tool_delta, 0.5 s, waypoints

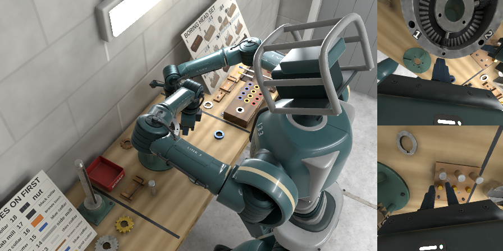R -64 1180 1081, 1 100 0, 20 0 98, 26. L -17 1084 906, -11 99 1, 3 -1 100, 0. Base. Camera 1219, 0 76 65, 100 0 0

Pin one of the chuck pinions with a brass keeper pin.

R500500507500500500474 L500500500500500500500 B500500500
